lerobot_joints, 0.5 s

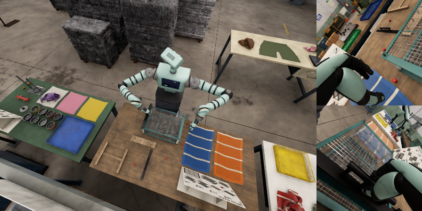R joints 59 63 -42 112 122 -81 -3, 441 -143 1002, 0 0 -100, 15 99 0, 0, tips 12 38 103, 18 41 105, 5 39 104. L joints 65 94 -51 122 98 -67 55, 473 293 1051, 0 0 -100, -96 28 0, 40, tips 13 -13 105, 18 -66 105, 4 -65 105. Torso joints 253. Base. Camera 993 102 2125, -52 -13 -85, -28 96 2
{"right_j1.pos": 59.2, "right_j2.pos": 63.3, "right_j3.pos": -41.6, "right_j4.pos": 112.5, "right_j5.pos": 121.6, "right_j6.pos": -81.3, "right_j7.pos": -2.5, "right_grip.pos": 0, "right_thumb_x.pos": 12.2, "right_thumb_y.pos": 38.1, "right_thumb_z.pos": 103.1, "right_index_x.pos": 18.0, "right_index_y.pos": 40.8, "right_index_z.pos": 104.7, "right_middle_x.pos": 4.6, "right_middle_y.pos": 38.8, "right_middle_z.pos": 104.1, "left_j1.pos": 65.0, "left_j2.pos": 93.6, "left_j3.pos": -51.0, "left_j4.pos": 122.0, "left_j5.pos": 98.1, "left_j6.pos": -67.1, "left_j7.pos": 54.5, "left_grip.pos": 50, "left_thumb_x.pos": 12.7, "left_thumb_y.pos": -13.0, "left_thumb_z.pos": 104.7, "left_index_x.pos": 17.7, "left_index_y.pos": -65.8, "left_index_z.pos": 105.4, "left_middle_x.pos": 3.9, "left_middle_y.pos": -65.5, "left_middle_z.pos": 105.1, "t1.pos": 253.5, "forward.pos": 0.0, "left.pos": 0.0, "turn_left.pos": 0.0}

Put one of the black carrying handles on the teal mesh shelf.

{"right_j1.pos": 59.1, "right_j2.pos": 63.3, "right_j3.pos": -41.8, "right_j4.pos": 112.5, "right_j5.pos": 120.8, "right_j6.pos": -80.8, "right_j7.pos": -1.7, "right_grip.pos": 0, "right_thumb_x.pos": 18.1, "right_thumb_y.pos": 58.1, "right_thumb_z.pos": 93.1, "right_index_x.pos": 16.0, "right_index_y.pos": 23.5, "right_index_z.pos": 95.1, "right_middle_x.pos": 4.3, "right_middle_y.pos": 32.5, "right_middle_z.pos": 100.3, "left_j1.pos": 65.0, "left_j2.pos": 93.6, "left_j3.pos": -51.0, "left_j4.pos": 122.0, "left_j5.pos": 98.1, "left_j6.pos": -67.1, "left_j7.pos": 54.6, "left_grip.pos": 50, "left_thumb_x.pos": 12.8, "left_thumb_y.pos": -12.5, "left_thumb_z.pos": 104.8, "left_index_x.pos": 17.7, "left_index_y.pos": -65.9, "left_index_z.pos": 105.4, "left_middle_x.pos": 3.9, "left_middle_y.pos": -65.4, "left_middle_z.pos": 105.2, "t1.pos": 253.5, "forward.pos": 0.1, "left.pos": 0.0, "turn_left.pos": 0.0}
